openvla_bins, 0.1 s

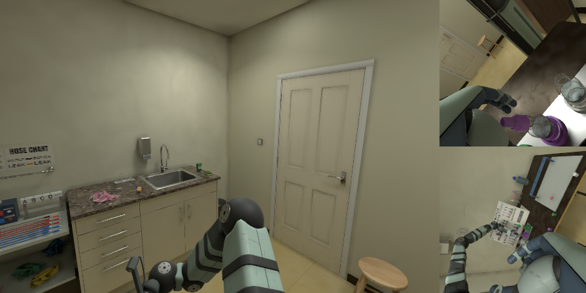R -184 350 281, 17 -15 -98, -69 69 -22, 22, tips 12 15 105, 13 63 106, 5 36 62, -8 34 55. L -450 836 -271, -3 99 16, -72 9 -69, 66, tips 12 0 104, 20 -79 106, 5 -79 105, -8 -34 55. Base. Head -70 10. Camera 891, 0 -98 -17

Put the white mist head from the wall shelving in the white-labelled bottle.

128 128 128 128 128 128 70 128 128 128 128 128 128 128 128 128 128 128 128 128 128 128 128 128 128 208 128 128 128 128 128 128 128 128 128 128 128 128 128 128 128 128 128
